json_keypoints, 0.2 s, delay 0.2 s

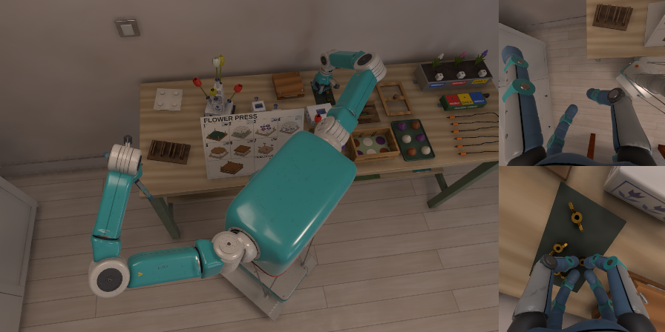R 277 -699 30, -1 1 -100, 87 49 -1, 16, tips 0 -16 121, 13 0 121, 0 14 121, -14 0 121. L 423 299 411, 33 0 -94, -1 -100 0, 24, tips 0 19 123, 94 0 110, 0 -18 123, -96 0 108. Base. Camera -118 429 1390, 26 -37 -89, -77 -64 4
{"right": {"points": [279.0, -700.2, 149.7, 261.6, -708.3, 29.9, 292.8, -690.5, 29.5], "thumb": [0.0, -15.6, 121.5], "index": [13.0, 0.0, 120.7], "middle": [0.0, 13.9, 121.1], "ring": [-13.8, 0.0, 121.0]}, "left": {"points": [383.8, 298.6, 524.2, 423.1, 276.8, 410.9, 423.6, 320.4, 411.0], "thumb": [0.0, 18.7, 122.7], "index": [94.5, 0.0, 110.2], "middle": [0.0, -18.3, 122.9], "ring": [-96.4, 0.0, 108.4]}, "base": [0.0, 0.0, 0.000]}

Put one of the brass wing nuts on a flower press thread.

{"right": {"points": [278.0, -699.2, 134.2, 262.6, -707.0, 14.3, 289.8, -689.7, 14.1], "thumb": [0.0, -12.5, 123.6], "index": [13.0, 0.0, 123.6], "middle": [0.0, 13.1, 123.1], "ring": [-13.0, 0.0, 123.1]}, "left": {"points": [383.7, 298.6, 524.2, 423.0, 276.8, 410.8, 423.5, 320.4, 410.9], "thumb": [0.0, 18.1, 122.6], "index": [96.6, 0.0, 108.1], "middle": [0.0, -18.8, 122.9], "ring": [-96.5, 0.0, 108.6]}, "base": [-0.1, 0.0, -0.001]}
